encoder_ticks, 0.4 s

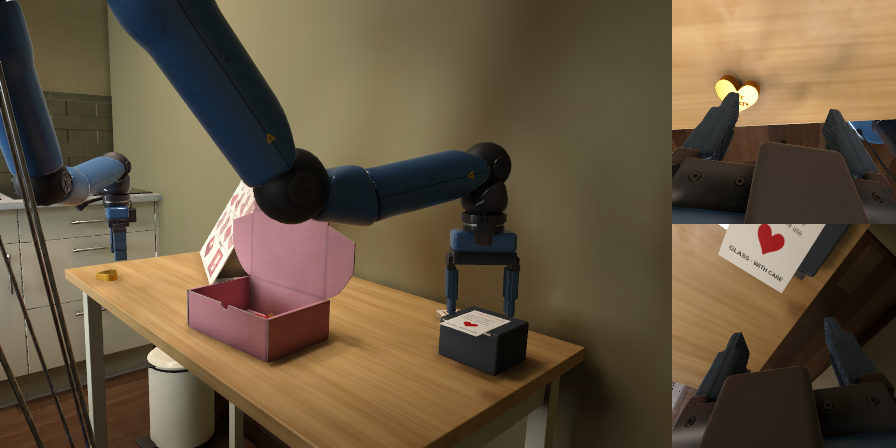R joints 23 29 73 -2 -100 -60, 562 -432 136, 0 -4 -100, 60 -80 3, 80. L joints 41 17 82 1 -99 -61, 431 515 86, 1 -1 -100, -35 -94 0, 88. Torso joints 769. Base. Camera -183 -763 390, 75 64 -16, 66 -75 3
2313,2373,2877,2023,905,1362,80,2511,2241,2979,2055,924,1351,88,769,0,0,2048

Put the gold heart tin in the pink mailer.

2314,2373,2876,2024,906,1361,80,2576,2327,2805,2051,1018,1255,88,769,0,0,2048
